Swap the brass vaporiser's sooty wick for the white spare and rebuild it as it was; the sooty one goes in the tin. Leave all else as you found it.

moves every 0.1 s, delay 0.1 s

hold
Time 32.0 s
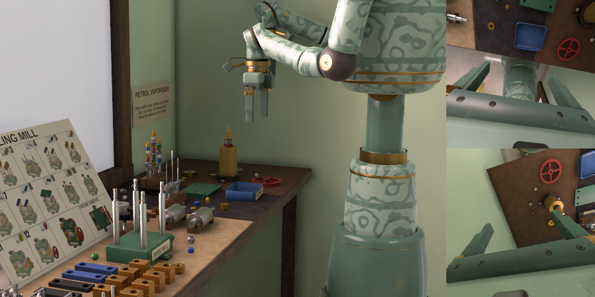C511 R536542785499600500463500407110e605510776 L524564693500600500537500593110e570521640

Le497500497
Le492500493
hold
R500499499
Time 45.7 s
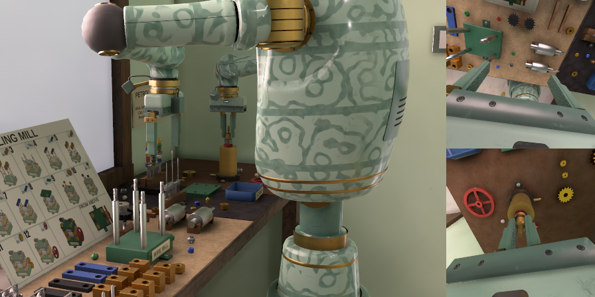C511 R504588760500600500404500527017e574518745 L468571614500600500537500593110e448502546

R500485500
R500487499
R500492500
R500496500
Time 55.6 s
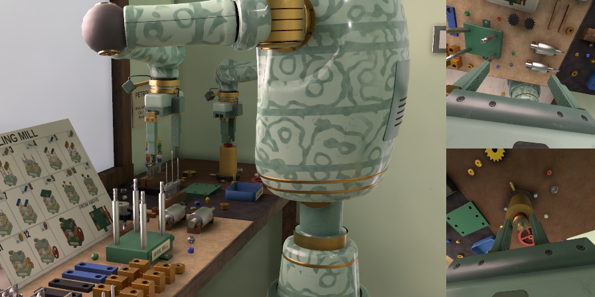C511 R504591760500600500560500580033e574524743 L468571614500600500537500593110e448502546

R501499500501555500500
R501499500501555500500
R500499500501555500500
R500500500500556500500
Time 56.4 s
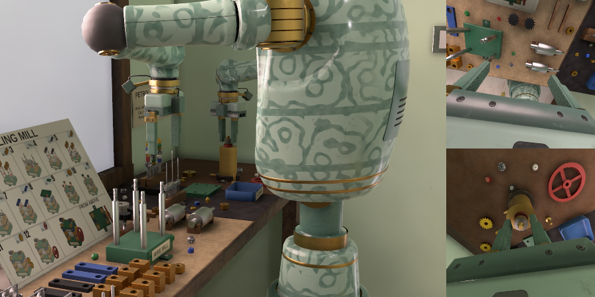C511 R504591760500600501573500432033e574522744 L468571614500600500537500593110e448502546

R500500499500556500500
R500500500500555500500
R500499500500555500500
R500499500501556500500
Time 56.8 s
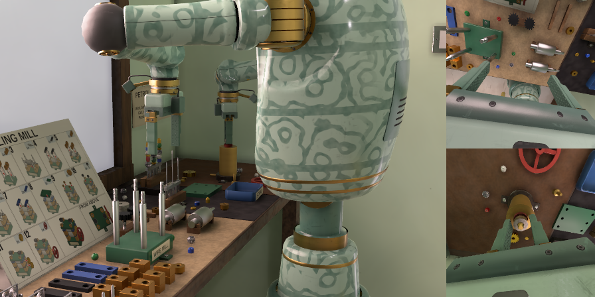C511 R504592760500600500499500400033e574522744 L468571614500600500537500593110e448502546

R500499499501556499500
R501500499500555500500
R500500500500555500500
R500499500500556500500
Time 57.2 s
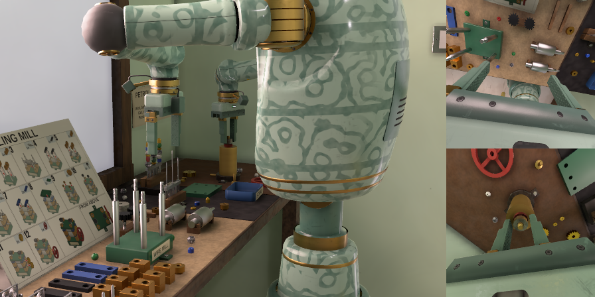C511 R504592760500600500425500434033e574521745 L468571614500600500537500593110e448502546

R500499500501556500500
R501500500501555500500
R501500499501555500500
R500499499500556500500
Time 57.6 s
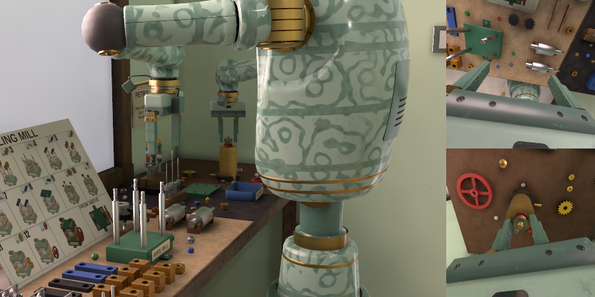C511 R504592760500600500401500511033e573520745 L468571614500600500537500593110e448502546

R500499500500552500467
R500499500500532500500
R501500500501511500500
R501500500501502500500
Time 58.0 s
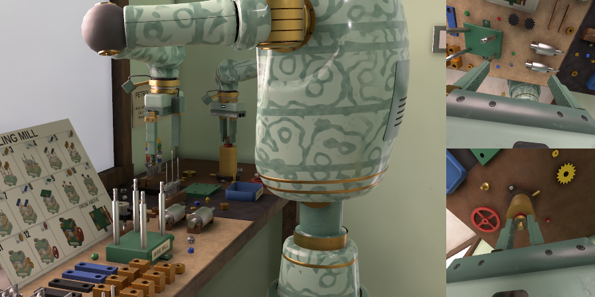C511 R504591760500600500425500566025e573519745 L468571614500600500537500593110e448502546

R501500500500500500500
hold
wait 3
R500500500500477500500
R500500500499453500500
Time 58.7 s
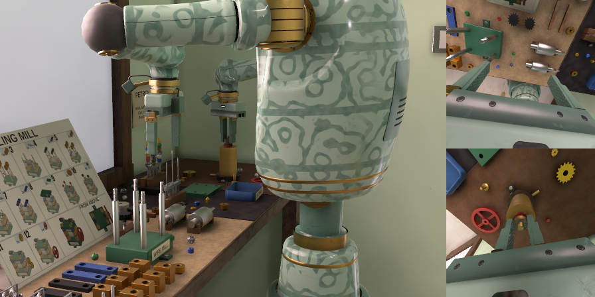C511 R504591760500600500425500566025e573519745 L468571614500600500537500593110e448502546

R500500500499445500500
R501500500499445500500
R501500500499445500500
R500500500499444500500
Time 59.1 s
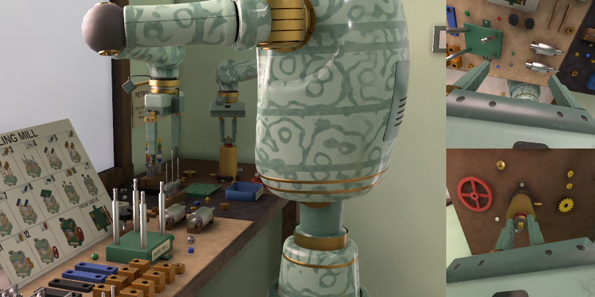C511 R504591760500600500400500496025e573520745 L468571614500600500537500593110e448502546

R500500500499444500500
R500500500499444500500
R500500500499445500500
R500500500499445500500
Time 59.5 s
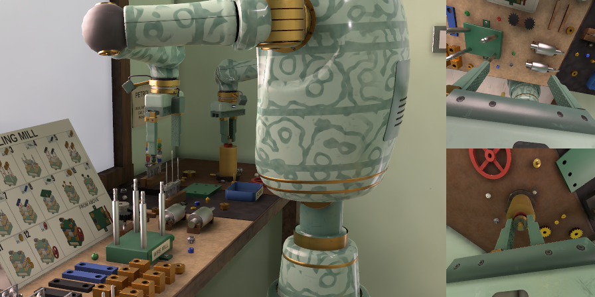C511 R504591760500600500436500423025e573521744 L468571614500600500537500593110e448502546

R500500500499444500500
R500500500499444500500
R500500500499445500500
R500500500499445500500
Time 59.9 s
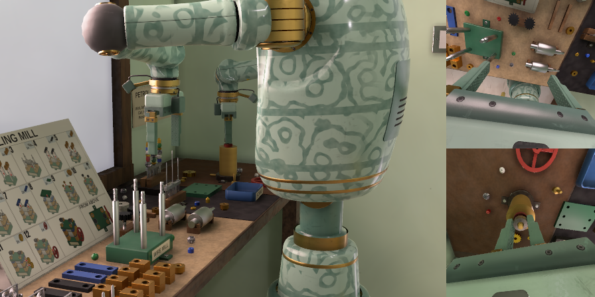C511 R504591760500600501514501401025e574522744 L468571614500600500537500593110e448502546

R500499500499444500500
R500499500498444500500
R500499499499444499500
R500500499499445499500
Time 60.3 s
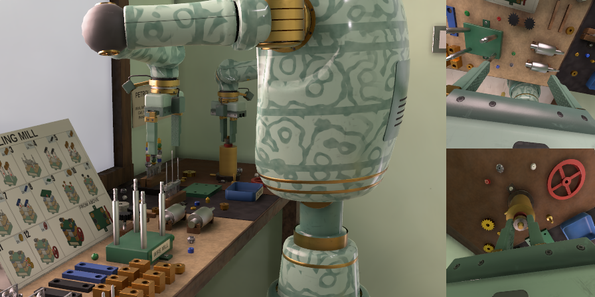C511 R504591760500600500583500444025e574523744 L468571614500600500537500593110e448502546

R500500499499445500500e499498501
R501500500499444500500
R501500500499444500500
R501500499499445500500
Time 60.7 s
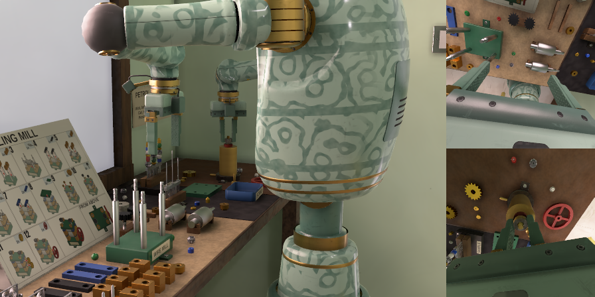C511 R504591760500600500597500524024e574523744 L468571614500600500537500593110e448502546

R500500499499445500500
R500500499499444500500
R501500500499444500500
R501500500499448500510
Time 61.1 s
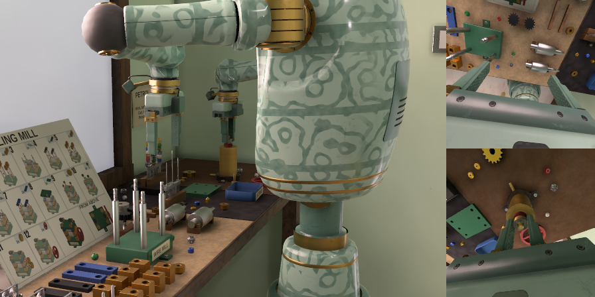C511 R504591760500600500547500588024e574524744 L468571614500600500537500593110e448502546

R501500500499468500509
R501500500499489500500
R500499499
R500499499500500500500
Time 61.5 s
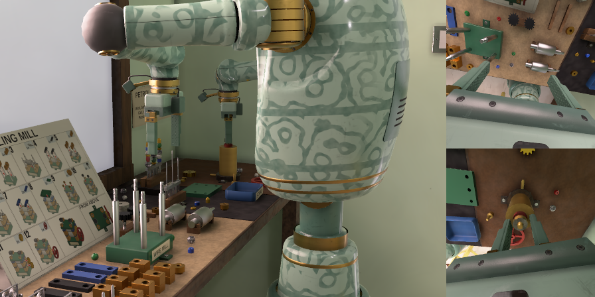C511 R505591760500600500499500600033e574524743 L468571614500600500537500593110e448502546

hold
hold
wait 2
R500499500500523500500
R500499500501547500500
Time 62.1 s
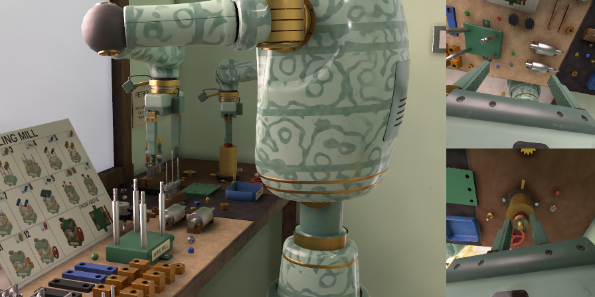C511 R504591760500600500499500600033e574524743 L468571614500600500537500593110e448502546

R500500500501555500500
R500500500501555500500
R500499500500556500500
R501499499500556500500
